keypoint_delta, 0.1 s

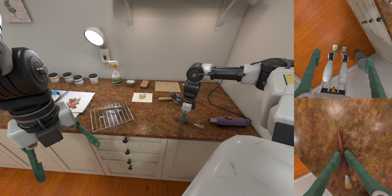R 234 583 537, 0 100 0, 41 0 91, 9. L -211 332 171, 0 100 0, 75 0 66, 124. Camera 596, 0 60 80, 100 0 0

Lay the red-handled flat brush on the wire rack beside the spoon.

R500503501502499503498499495 L500500501
